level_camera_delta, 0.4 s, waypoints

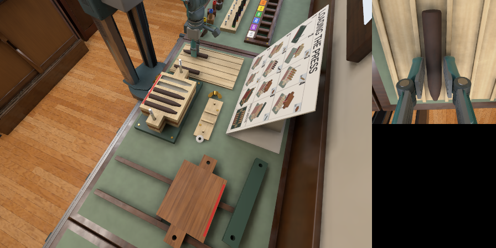R 20 550 662, 0 100 0, -40 0 -92, 23. Base. Camera 580, -4 89 45, 100 4 0

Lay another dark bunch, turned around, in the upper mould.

R500501500500499500493 B500499500
